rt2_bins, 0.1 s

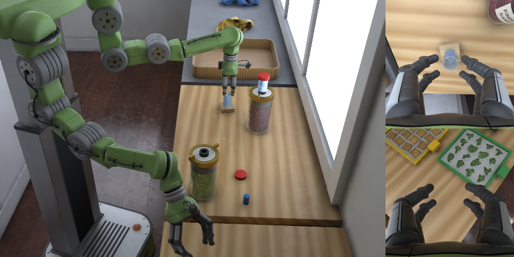R 641 -396 113, 52 -35 -78, -56 -83 0, 60, tips 18 -38 147, 18 38 147, -18 38 147, -18 -38 147. L 495 451 107, -1 1 -100, 29 -96 -1, 42, tips 18 29 147, 18 -29 147, -18 -29 147, -18 29 147. Base. Camera 881 -1112 1111, -26 75 -61, 94 33 0

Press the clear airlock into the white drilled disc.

0 128 128 128 128 128 128 132 128 128 128 128 128 128 128 128 128 128 128 128 128 128 122 127 128 128 170 128 128 128 128 128 128 128 128 128 128 128 128 128 128 128
